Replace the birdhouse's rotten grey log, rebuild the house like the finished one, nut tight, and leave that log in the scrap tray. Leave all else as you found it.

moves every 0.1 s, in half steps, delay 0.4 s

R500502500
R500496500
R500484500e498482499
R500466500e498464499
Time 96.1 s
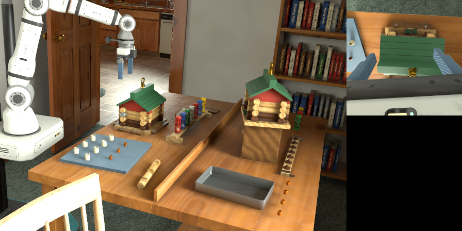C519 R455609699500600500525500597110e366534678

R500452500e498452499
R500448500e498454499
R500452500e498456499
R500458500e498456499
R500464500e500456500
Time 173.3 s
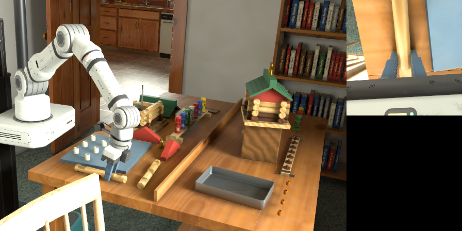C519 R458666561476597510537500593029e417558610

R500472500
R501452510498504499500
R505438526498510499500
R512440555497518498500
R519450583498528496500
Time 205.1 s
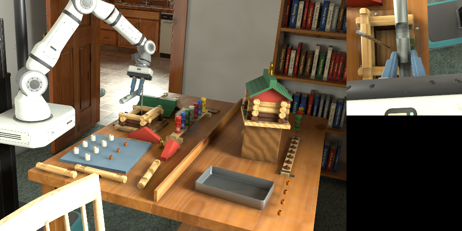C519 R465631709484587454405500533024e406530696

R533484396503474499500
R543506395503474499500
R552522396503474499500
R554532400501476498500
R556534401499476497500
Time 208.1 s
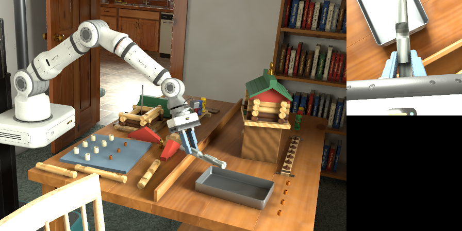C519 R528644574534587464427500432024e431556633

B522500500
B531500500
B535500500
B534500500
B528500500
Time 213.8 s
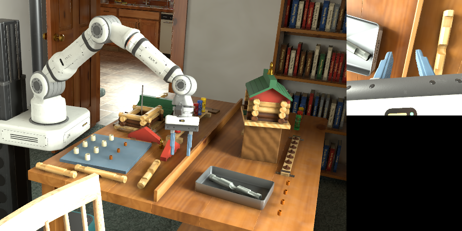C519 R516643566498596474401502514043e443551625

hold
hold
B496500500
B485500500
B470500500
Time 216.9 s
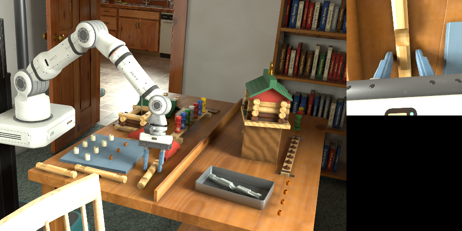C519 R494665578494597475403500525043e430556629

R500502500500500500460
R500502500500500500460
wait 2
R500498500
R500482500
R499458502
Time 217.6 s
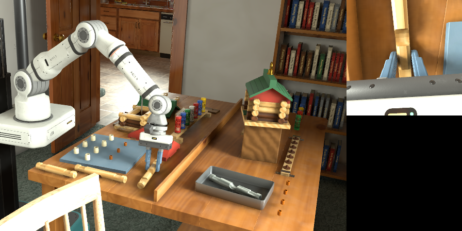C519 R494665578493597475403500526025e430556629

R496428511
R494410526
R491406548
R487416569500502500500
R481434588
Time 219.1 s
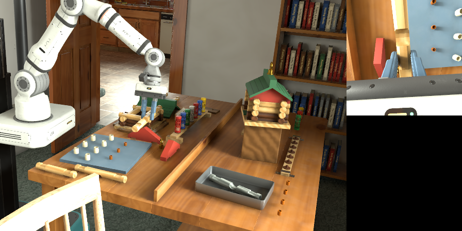C519 R485630619493597475404500529024e410529655

R479470608
R478468610500504500500
R478468610
R479468611502504501500
R480468609
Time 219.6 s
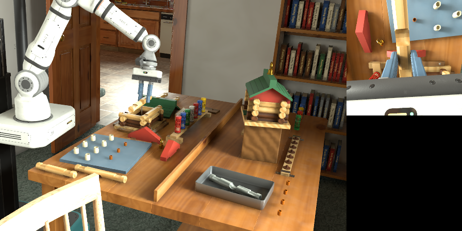C519 R479621647492597475405500531024e401523667

R480468609502504501500
R479470611
R479478611500502500500
R478490610500502500500
R481524600502504501500
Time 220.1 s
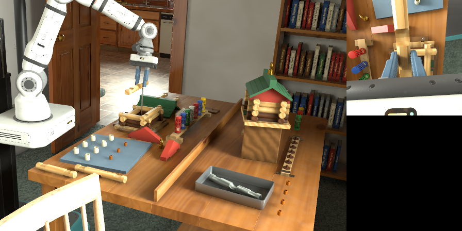C519 R474612675492597475406500534024e394521675

R484558583
R491592555
R495608529
R498616511
R499610502
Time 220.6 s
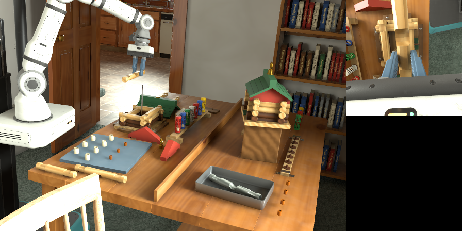C519 R468609703491597475407501536024e392521683

R498590499
R499564497
R501534498
R500512500
hold
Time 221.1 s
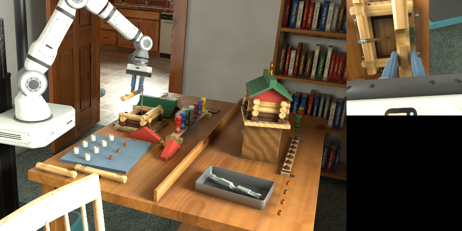C519 R467634711490597476407500537024e403527691

hold
R500518500
R501532503
R501536503
R501526503
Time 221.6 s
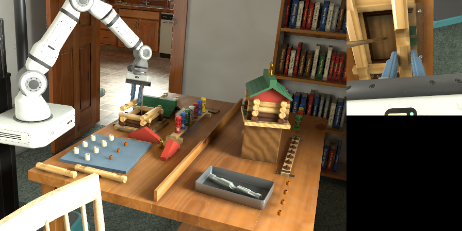C519 R466643711491597476407500537024e406529692

R498522499
R500520500
R500514500
hold
hold
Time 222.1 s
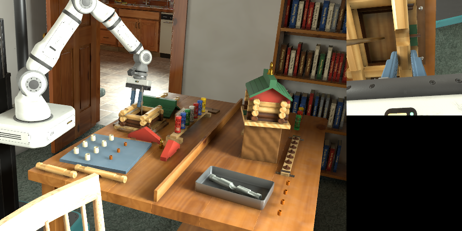C519 R467649711490597476407500537024e409531694

hold
R500506500
hold
R497506501
R500506500
R503506499
hold
R500506500
hold
R501506503
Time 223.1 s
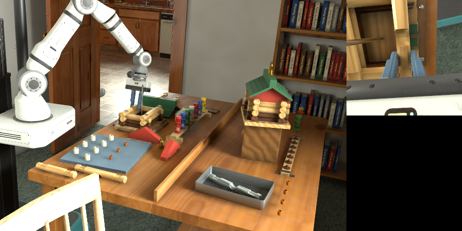C519 R466650711491597476407500537024e410532694

R500506500
R498506499
hold
hold
R500508500
hold
hold
R500508500500502500520
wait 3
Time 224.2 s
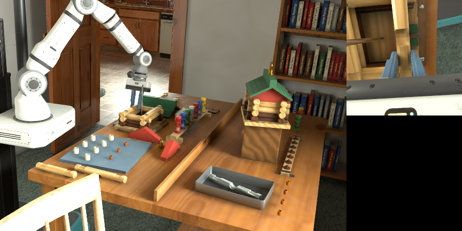C519 R467650711491597476407500537024e410532694

hold
hold
R500492500
R500472500
R500448500
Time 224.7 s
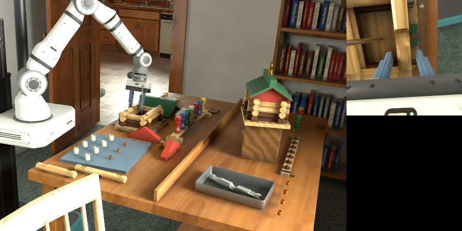C519 R467651711490597476407500538044e411532694

R500426500
R498410499
R498398499
R495394488500502500500
R490396473500508500500
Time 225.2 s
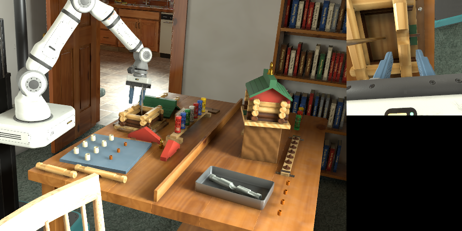C519 R467644711491597476407500538044e408530693

R481414449501516498500
R472442426502524497500
R465476405504528498500
R463504397504530498500
R461520396502532497500
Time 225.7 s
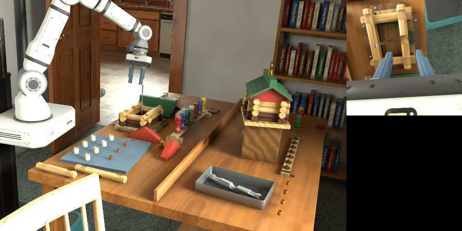C519 R465617708490597477409501541044e396523686

R461526396501534498500
R461526396501532498500
R463528397501532498500
R463526397501532498500
R461526396501532498500
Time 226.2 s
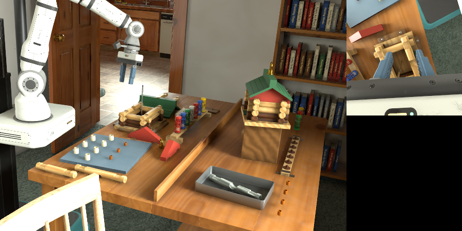C519 R456614683488598483422502563044e383517675

R461526396501532498500
R461526396500532500500
R463526397502532501500
R464528395502532501500
R464526395499532502500
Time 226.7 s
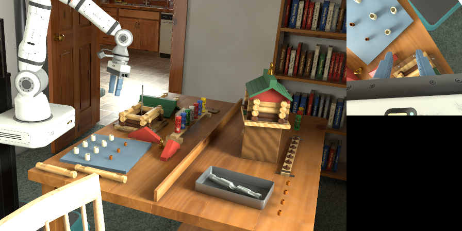C519 R447620657485598489443501582044e376516669

R464526395499532502500
R464526395499532502500
R462526394499532502500
R464526395499532502500
R464528395500532504500
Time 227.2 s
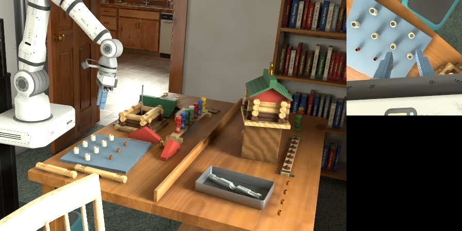C519 R437626630482598495469499595044e377516663

R465526394500532504500
R465526394500532504500
R462526394498532503500
R462528394497532505500
R464526395499530506500
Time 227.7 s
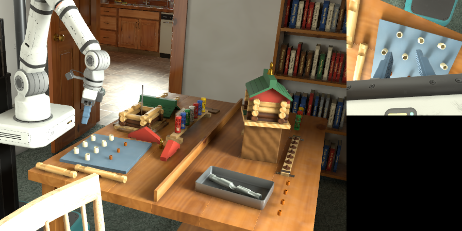C519 R428633604480598502498498600044e382519652

R466526399499530506500
R471522414499526506500
R477518436498520503500
R488510461499512502500
R494506483
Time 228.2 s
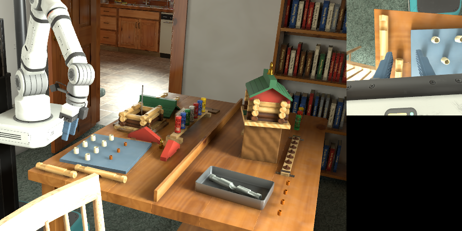C519 R418639577477597508525498597044e386525634

hold
hold
hold
R500522500
R501544498
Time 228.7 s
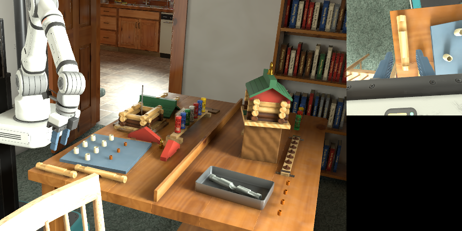C519 R414641565476597510538499593044e388531623

R501568498499498502500
R501580498
R500580500
R500572500
R500554500
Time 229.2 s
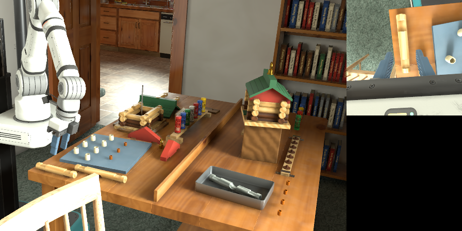C519 R414647565476597510537500593044e389532621

R500536500
R500518500
hold
hold
R500502500
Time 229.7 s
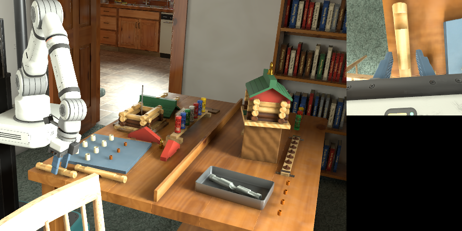C519 R414664565475596509537500593044e394539613

R500502500500500500460
R500502500500500500460
R500502500500500500460
R500502500500500500466
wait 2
R500498500
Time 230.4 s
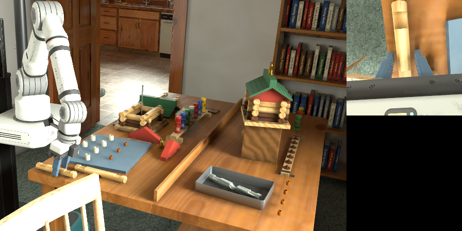C519 R414665565476597509537500593034e395540612

R500482500
R501460505
R511440525
R525432549
R537442575
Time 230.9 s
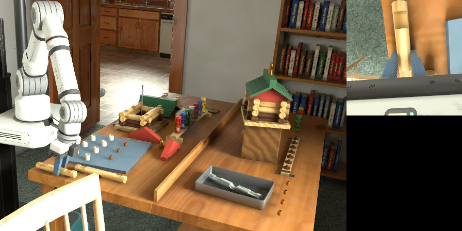C519 R414665565475596509537500593024e395540613

R544462591
R548480600
R551488604
R552492605
R552494605
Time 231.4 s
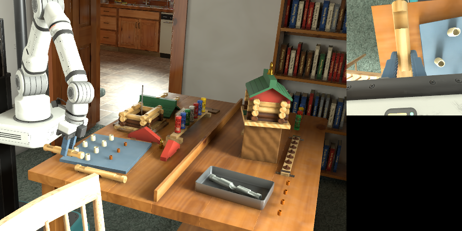C519 R420650576476597509537501593024e392532624

R552494602
R552494602
R551494604
R552494605
R552492605
